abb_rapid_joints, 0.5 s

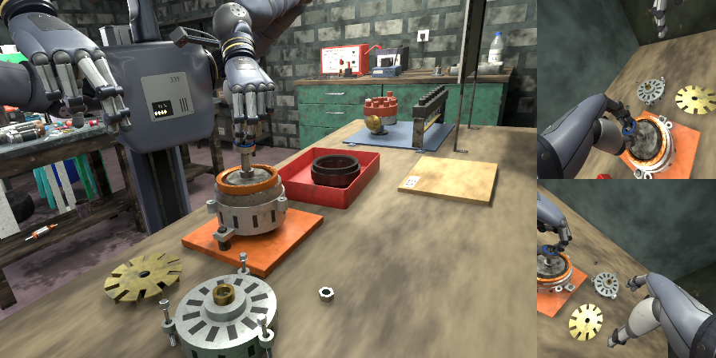R joints 126 63 -101 110 93 -73 34, 515 -258 273, 0 0 -100, 97 26 0, 94, tips 15 -8 124, 23 101 125, 6 101 125, -10 40 66, -21 39 60. L joints 128 20 -115 109 80 -49 80, 512 -36 202, 4 -12 -99, -94 34 -8, 20, tips 16 -29 124, 23 -63 125, 6 -65 125, -10 -40 65, -21 -39 59. Torso joints 607. Camera 1002 -344 345, -75 55 -37, 62 78 -9
T_ROB_R: MoveAbsJ [126.4,63.3,-101.1,110.3,92.8,-73.0,33.8], vmax, fine, tool0;
T_ROB_R: g_MoveTo 93.9;
T_ROB_R: Set_thumb [15.3,-7.8,124.4];
T_ROB_R: Set_index [23.5,101.1,125.4];
T_ROB_R: Set_middle [6.1,101.0,125.1];
T_ROB_R: Set_ring [-9.9,40.0,66.2];
T_ROB_R: Set_little [-21.4,39.1,59.5];
T_ROB_L: MoveAbsJ [128.3,19.8,-115.0,109.3,80.5,-49.1,79.6], vmax, fine, tool0;
T_ROB_L: g_MoveTo 19.9;
T_ROB_L: Set_thumb [15.5,-28.9,124.4];
T_ROB_L: Set_index [23.3,-62.6,125.1];
T_ROB_L: Set_middle [6.4,-65.1,125.4];
T_ROB_L: Set_ring [-9.7,-40.4,65.2];
T_ROB_L: Set_little [-21.0,-39.2,58.7];
Set_torso [607.3];

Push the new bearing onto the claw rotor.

T_ROB_R: MoveAbsJ [126.4,63.3,-101.1,110.3,92.8,-73.1,33.9], vmax, fine, tool0;
T_ROB_R: g_MoveTo 94.4;
T_ROB_R: Set_thumb [15.0,-8.2,124.4];
T_ROB_R: Set_index [23.5,102.0,125.7];
T_ROB_R: Set_middle [6.0,100.6,125.4];
T_ROB_R: Set_ring [-10.0,40.1,65.6];
T_ROB_R: Set_little [-20.7,38.7,58.9];
T_ROB_L: MoveAbsJ [128.1,19.8,-115.0,109.1,81.0,-49.3,79.1], vmax, fine, tool0;
T_ROB_L: g_MoveTo 42.7;
T_ROB_L: Set_thumb [15.3,-16.6,124.3];
T_ROB_L: Set_index [23.3,-75.7,125.5];
T_ROB_L: Set_middle [6.4,-74.1,125.2];
T_ROB_L: Set_ring [-9.7,-40.4,65.8];
T_ROB_L: Set_little [-21.0,-39.2,59.7];
